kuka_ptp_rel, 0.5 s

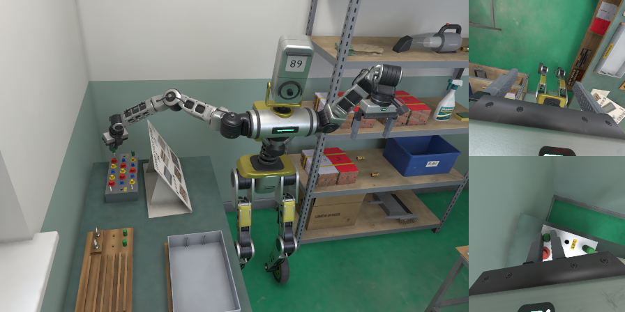R joints 77 135 -126 52 101 -50 71, -263 -750 111, -38 -22 -90, -50 87 0, 15. L joints 152 13 -134 55 -30 110 -152, 437 161 546, 0 0 -100, 0 -100 0, 110. Torso joints 434. Base. Camera 1326 -537 1109, -80 21 -56, 21 97 7

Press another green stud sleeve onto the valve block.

R: PTP_REL {A1 10.61, A2 -2.99, A3 -7.26, A4 -8.13, A5 -1.84, A6 1.59, A7 -1.97}
R: GRIP(0.4)
L: PTP_REL {A1 0.28, A2 -0.56, A3 0.21, A4 -0.01, A5 0.25, A6 0.12, A7 0.52}
